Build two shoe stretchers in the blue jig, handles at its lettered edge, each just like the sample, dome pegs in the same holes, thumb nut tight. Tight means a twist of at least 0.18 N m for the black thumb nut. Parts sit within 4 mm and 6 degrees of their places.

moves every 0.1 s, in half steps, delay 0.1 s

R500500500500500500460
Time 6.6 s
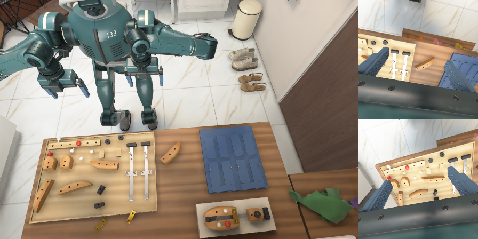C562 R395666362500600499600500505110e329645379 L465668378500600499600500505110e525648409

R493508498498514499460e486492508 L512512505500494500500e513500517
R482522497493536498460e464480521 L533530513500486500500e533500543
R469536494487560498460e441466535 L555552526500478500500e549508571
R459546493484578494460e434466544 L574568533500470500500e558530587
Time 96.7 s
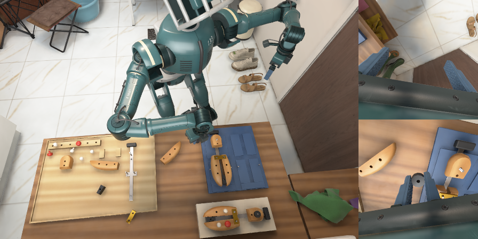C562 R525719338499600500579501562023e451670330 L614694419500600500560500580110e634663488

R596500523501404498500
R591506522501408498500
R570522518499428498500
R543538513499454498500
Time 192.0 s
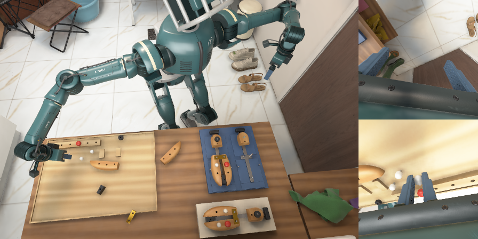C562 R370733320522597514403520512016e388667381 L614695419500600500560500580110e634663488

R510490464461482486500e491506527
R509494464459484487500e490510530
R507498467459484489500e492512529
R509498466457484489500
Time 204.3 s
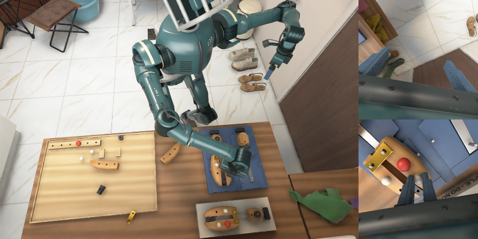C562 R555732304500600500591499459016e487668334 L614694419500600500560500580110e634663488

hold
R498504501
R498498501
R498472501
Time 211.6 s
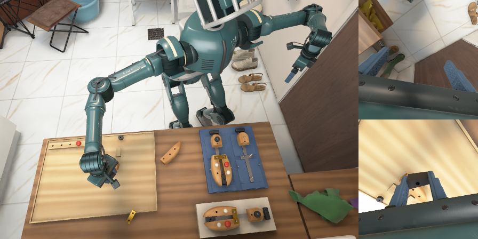C562 R430718297500600500450500413037e425668373 L642695414500600500566500575110e669663480

B507517493
B505511496
hold
hold
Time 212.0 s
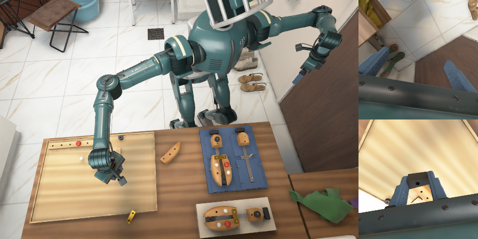C562 R435718300500600500449500414037e429668374 L648695412500600500568500574110e675663479

hold
hold
hold
R529500500500514500500
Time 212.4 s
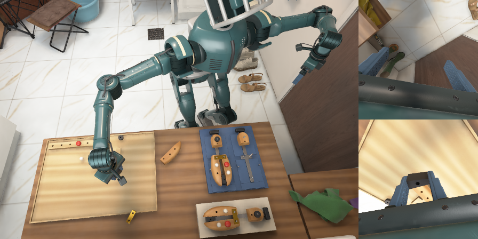C562 R434718300500600500449500414037e429668374 L648695412500600500568500574110e675663479

R562500499500530500500
R596500500500544500500
R616500500500554500500
R625500500500560500500
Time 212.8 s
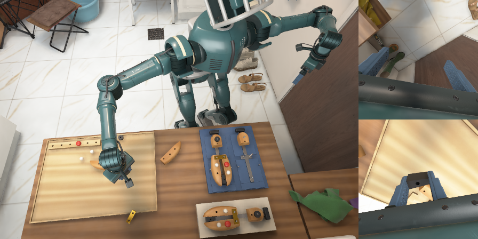C562 R449718300500600500430500428037e431668372 L648695412500600500568500574110e675663479

R627500499500562500500
R625500500502562499500
R625500500502560499500
R627500499500560500500e546488451
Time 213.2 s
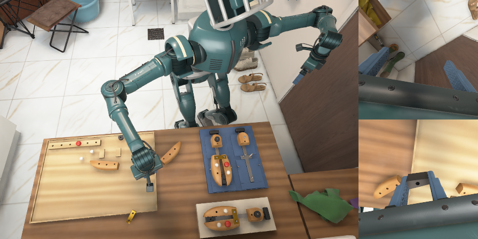C562 R475718300500600501406500465037e438667363 L648694412500600500568500574110e675663479

R627500499500562500500e551484452
R624500498500562500500e559486450
R625500500500562500500e568490447
R627500499500562500500e575488449
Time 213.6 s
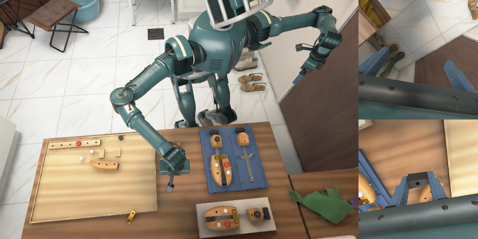C562 R501718300500600501400500508037e450664352 L648695412500600500568500574110e675663479

R627500499500560500500e582490452
R624500498500560500500
R625502500500562500500
R625500500498562501500
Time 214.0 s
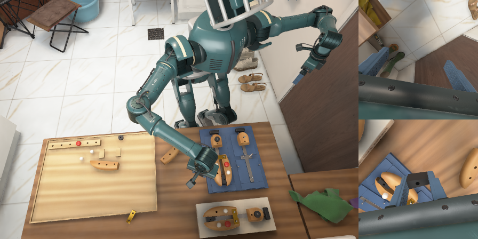C562 R527718300500600501413499549037e469663342 L648694412500600500568500574110e675663479

R627500499498560501500
R624500498500560500500
R624500498500560500500
R625500500498562501500
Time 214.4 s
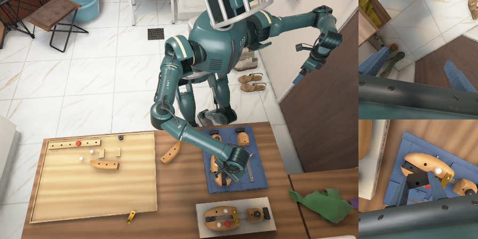C562 R553718299499600501442499582037e492662338 L648695412500600500568500574110e675663479

R625504500498560499500
R616524498498556499500
R601546498500550500500
R566560498500532500500
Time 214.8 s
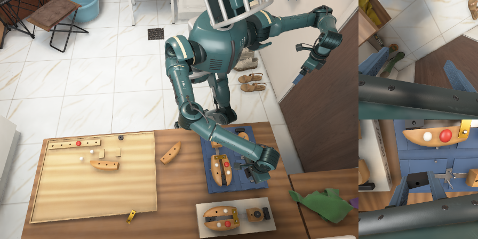C562 R578721300500600501480499598037e518666341 L648694412500600500568500574110e675663479

R529558498498514501500
R505538496498504499500
hold
hold
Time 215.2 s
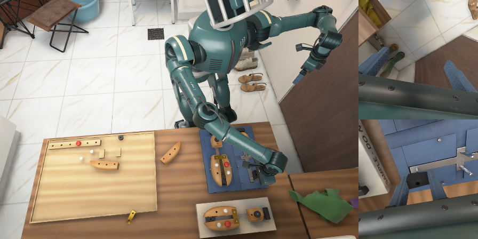C562 R585730300500600500491500600037e523670343 L648694412500600500568500574110e675663479

R498500501
hold
hold
R498506501501500502500
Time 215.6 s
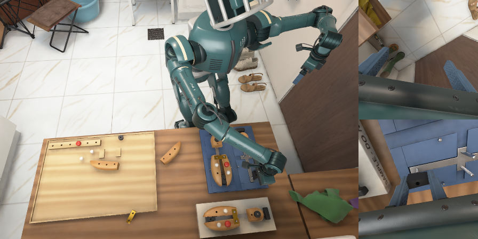C562 R585730300500600500491500600037e523670343 L648694412500600500568500574110e675663479

R496512499
R498516501
R500516500
R502518499498500501500
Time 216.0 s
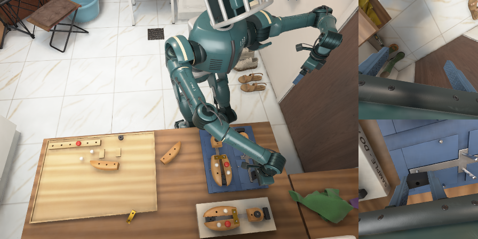C562 R584733300500600501491499600037e523672343 L648695412500600500568500574110e675663479

R500522500
R500524500
R500524500
R500514500
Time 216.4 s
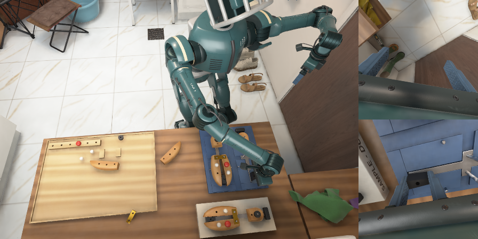C562 R584737300499600500491500600037e524674343 L648695412500600500568500574110e675663479

hold
hold
R500506500502500499514
R500506500502500499511
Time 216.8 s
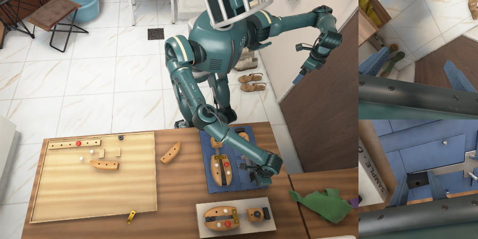C562 R584738299500600500491500600037e524674343 L648694412500600500568500574110e675663479

hold
hold
R499494502
R500470500
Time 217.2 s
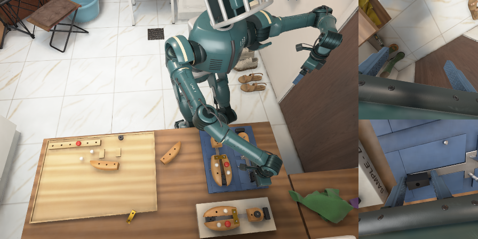C562 R584738300500600500491500600048e524674343 L648695412500600500567500574110e675663479

R496438499
R475414507500494500500
R449412517500488500505
R413440525500482500500
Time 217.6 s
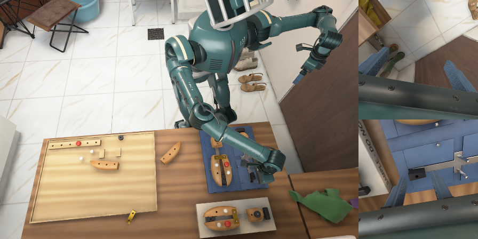C562 R579723301500600500487500599050e515666340 L648695412500600500568500574110e675663479

R389474534500476500500
R376496540502474501497e357482495
R376500540502472501500
R376500540502472501500
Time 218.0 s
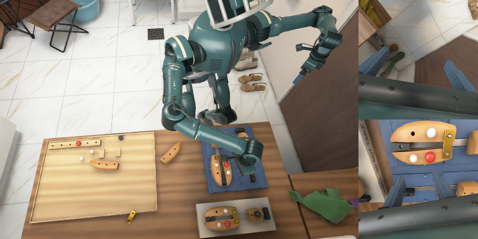C562 R555720308500600499469501595050e486661338 L648695412500600500568500574110e675663479

R374502540502472499500
R374500540502474499500
R374500540502474501500
R376500540502472501500
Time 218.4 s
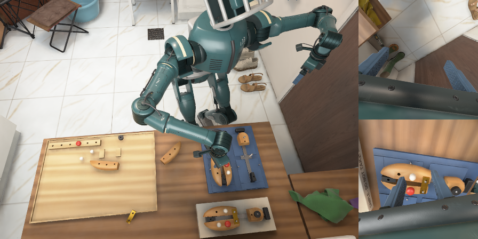C562 R530720316500600500452500588050e460662346 L648694412500600500568500574110e675663479

R376502540501472502500
R374502540500472500500
R376506540500474500500
R388528536502476499500
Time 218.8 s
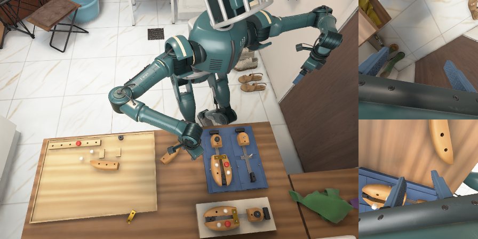C562 R504720324501600499435501576050e438666362 L648694412500600500568500574110e675663479

R405554531502478501500
R439568520
R473564508501494502500
R494540502
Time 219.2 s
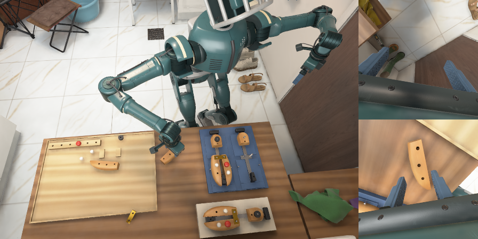C562 R491732328500600500428500569050e430670372 L648694412500600500567500574110e675663479

hold
hold
hold
R502518499
R502536499
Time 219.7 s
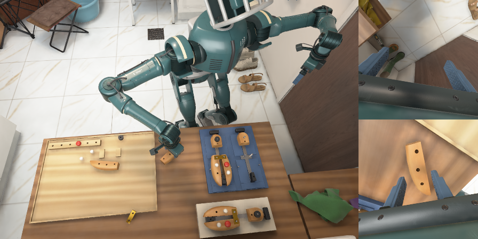C562 R490734328500600500428500569050e430670372 L648695412500600500568500574110e675663479

R500542500
R500536500
R500524500
hold
